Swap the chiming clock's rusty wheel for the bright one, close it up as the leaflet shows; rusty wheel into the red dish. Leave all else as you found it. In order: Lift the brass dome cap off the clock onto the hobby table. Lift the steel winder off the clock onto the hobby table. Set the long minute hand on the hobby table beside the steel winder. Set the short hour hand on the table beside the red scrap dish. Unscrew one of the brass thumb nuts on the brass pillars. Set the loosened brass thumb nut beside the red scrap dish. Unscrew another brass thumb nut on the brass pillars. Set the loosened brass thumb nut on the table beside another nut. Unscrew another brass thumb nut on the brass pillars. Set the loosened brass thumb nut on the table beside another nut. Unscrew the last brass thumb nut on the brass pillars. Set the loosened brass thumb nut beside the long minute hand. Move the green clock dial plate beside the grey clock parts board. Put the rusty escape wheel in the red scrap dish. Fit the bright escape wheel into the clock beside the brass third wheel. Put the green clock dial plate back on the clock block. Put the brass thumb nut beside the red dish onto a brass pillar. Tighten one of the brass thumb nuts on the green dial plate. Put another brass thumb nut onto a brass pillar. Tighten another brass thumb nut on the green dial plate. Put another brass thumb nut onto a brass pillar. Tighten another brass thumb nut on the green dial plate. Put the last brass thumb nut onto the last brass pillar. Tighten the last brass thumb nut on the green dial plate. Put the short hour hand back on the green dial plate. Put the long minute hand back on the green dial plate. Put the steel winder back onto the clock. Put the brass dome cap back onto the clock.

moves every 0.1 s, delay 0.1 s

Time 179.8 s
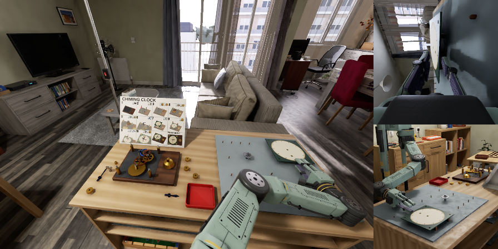C534 R643640367511519598498598481028e549606315

R500489500
R500477500e499486505
R499460500e496478509
R495451500e493474512
R480453503496499500500
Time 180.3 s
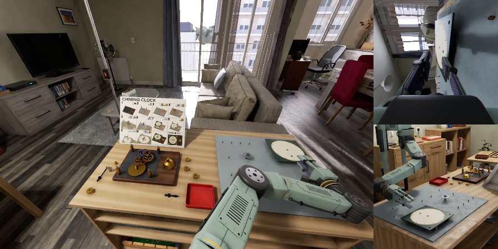C533 R643632367511519598498598481028e548602317

R462462505493499501500
R445479507489500501500
R437493508486500501496e438495528
R434500509483499502500e436497523
R435501508482499502500e439501516
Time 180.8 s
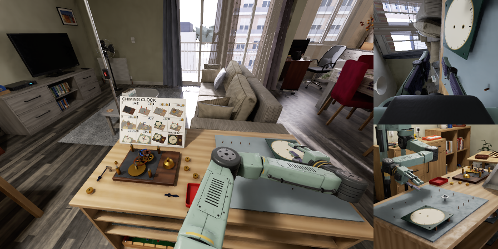C533 R622615369511534594496594467028e526593330

R432502508480499502500e435502512
R432502507478499502500e437503507
R432502507477499503500
R434501507477499503500
R433501507476499503500e446499495
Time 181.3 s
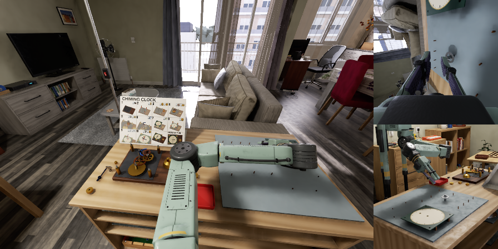C534 R588615373509564576493577436024e494594336

R433501506476500503500e443487492
R433501506476500503500e445475490
R433501506477499503500e449474487
R433501507477499502500e452477484
R432499507478499502500e457478483
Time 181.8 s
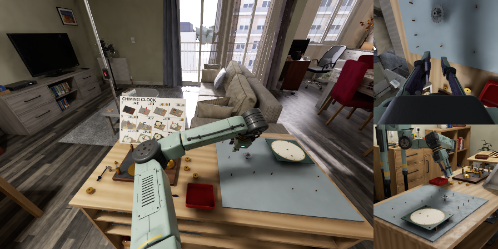C533 R557616376505587548490549413024e466587332

R432500506479500502500
R434499506481500502500
R434500506483500502500
R432500507486499502500e468462477
R433499507490499501500e467458474
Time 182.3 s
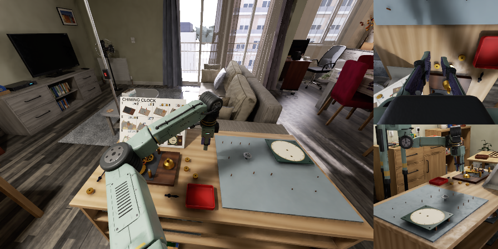C533 R522616379501599514489514402024e448584323

R432497508494499501500e472476476
R434500507e476499480
R433500508498500501500e477500479
R434499507e480502481
R434498508e482500481
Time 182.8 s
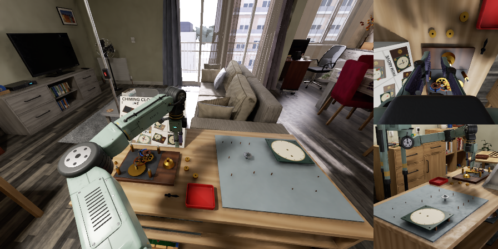C534 R488615383500600501489501401024e433573311

R434499508e484500482
R436501507e487498484
R443509506
R455518505
R474523504
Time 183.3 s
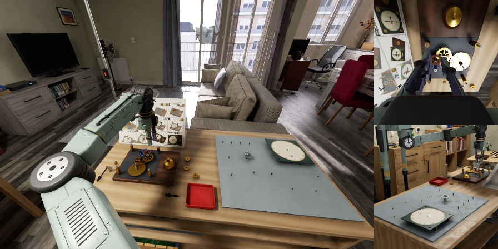C533 R451616388500600500489500401024e425573303

R488523502
R498515501
hold
hold
hold
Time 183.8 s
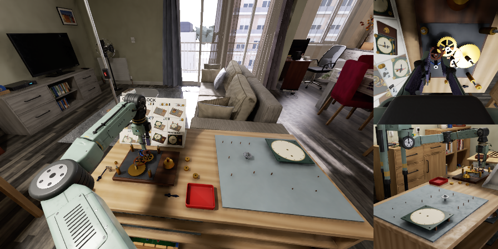C534 R444624389500600500489500401024e424578302

R500509499
R501517499
R501521499e498508498
R500518500
R500511500
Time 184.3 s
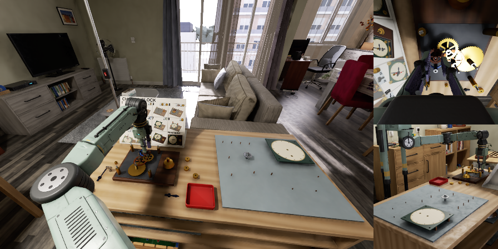C534 R444630388500600500489500401024e423581301

hold
hold
R500500500500500500484
hold
hold
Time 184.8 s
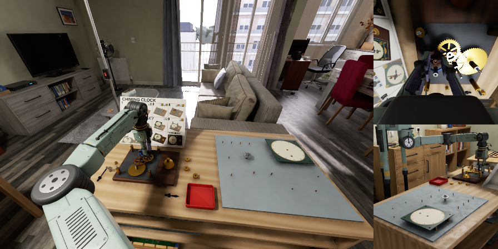C533 R444633389500600500489500401024e423582301

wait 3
R500500500500500500497
R500500500500500500497
R500500500500500500497
R500500500500500500497
R500500500500500500497
R500500500500500500497
R500500500500500500497
R500498500500500500497
R500490500500500500497
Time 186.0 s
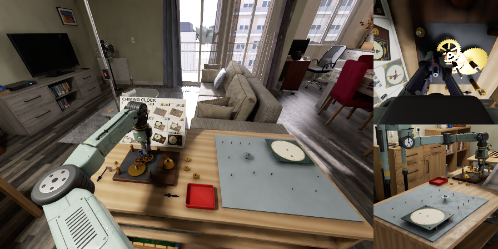C533 R444633388500600500489500401010e423582301

R500480500500500500497
R502468499500500500497
R506463495e501479499
R521468483
R536478471500500500500e491482484
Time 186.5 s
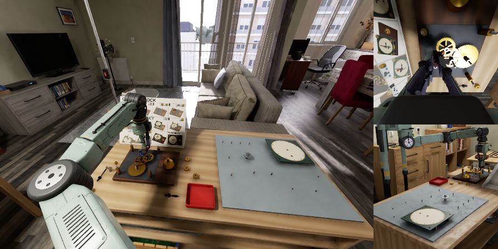C534 R445621388500600500489500401010e424576301

R546488464500500499497e490482482
R548494461499500499497e492487485
R549499460499500499497e495495491
R550500460499500499497e497499495
R550502460499500499497e499499498
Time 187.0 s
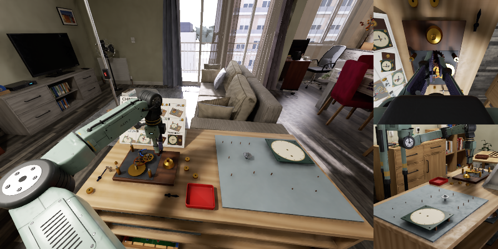C533 R465615372500600501489501401010e420569294

R550503460499500499497e502500503
R550505461499500500497e504500507
R551507460499500499497e507498510
R550510461499500499497e509498513
R549512461499500499497e512500517
